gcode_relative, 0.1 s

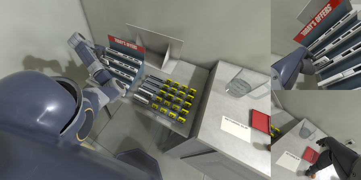R 516 -338 1119, 0 0 -100, 100 0 0, 96, tips 15 -12 123, 21 106 124, 4 106 125, -13 107 122, -28 104 102. L 498 557 940, 3 8 -100, -100 -7 -4, 0, tips 15 -37 124, 16 -57 126, 7 -45 63, -10 -42 56, -22 -41 51. Base. Head 32 56. Camera 94 38 1470, 48 30 -83, 53 -85 0

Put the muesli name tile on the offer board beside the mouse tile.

T2 G91 G1 X-0.3 Y0.5 Z-4.8 A0.7 B-0.1 C0.5 S0.0
